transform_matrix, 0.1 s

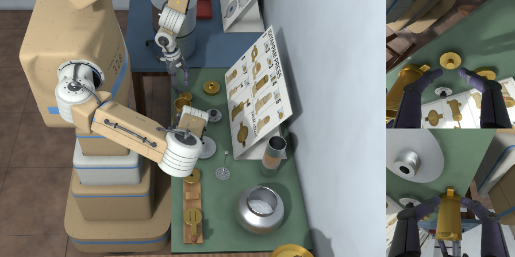R 306 -86 55, -4 51 -86, -100 -7 0, 36, tips 0 -26 146, 0 26 146. L 307 114 63, 26 -16 -95, 51 86 0, 28, tips 0 23 146, 0 -22 147. Base. Camera 278 -942 1219, 4 59 -80, 100 -3 3
right matrix: 0.060 -0.997 -0.039 0.306 -0.855 -0.071 0.514 -0.086 -0.515 0.002 -0.857 0.055; gripper: 0.036; thumb: 0.000 -0.026 0.146; index: 0.000 0.026 0.146
left matrix: -0.821 0.509 0.259 0.307 0.484 0.861 -0.155 0.114 -0.302 -0.002 -0.953 0.063; gripper: 0.028; thumb: 0.000 0.023 0.146; index: 0.000 -0.022 0.147
base: 0.000 0.000 0.000

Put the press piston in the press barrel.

right matrix: 0.058 -0.998 -0.037 0.306 -0.855 -0.069 0.514 -0.087 -0.515 0.002 -0.857 0.052; thumb: 0.000 -0.027 0.146; index: 0.000 0.026 0.147
left matrix: -0.821 0.509 0.258 0.307 0.484 0.861 -0.156 0.114 -0.302 -0.003 -0.953 0.063; thumb: 0.000 0.023 0.145
